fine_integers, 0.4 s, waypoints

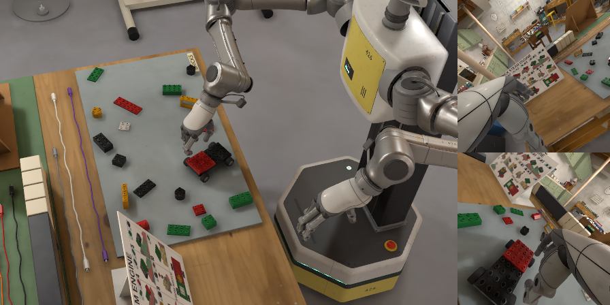R 621 11 70, 1 0 -100, 85 52 1, 35, tips 14 16 126, 16 86 127, 7 47 80, -11 44 71. L 453 514 321, 0 0 -100, -100 0 0, 104, tips 9 10 133, 25 -112 135, 6 -113 135, -11 -113 131. Base. Camera 951 1218 1518, -22 -61 -76, -96 29 4
62055,1068,7008,15345,27298,32,3489,1363,1555,12555,1603,8620,12687,656,4708,8008,-1070,4366,7109,45315,51402,32110,22164,-22227,-27,10370,876,995,13308,2490,-11244,13486,649,-11262,13530,-1137,-11326,13128,0,0,0

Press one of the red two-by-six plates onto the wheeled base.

60644,-7972,5739,7881,30478,-99,3627,1336,1549,12550,1608,8694,12690,657,4709,8019,-1095,4311,7061,45341,51338,32101,22095,-22316,-188,10370,876,995,13308,2491,-11244,13486,649,-11262,13530,-1138,-11326,13128,-5,31,9
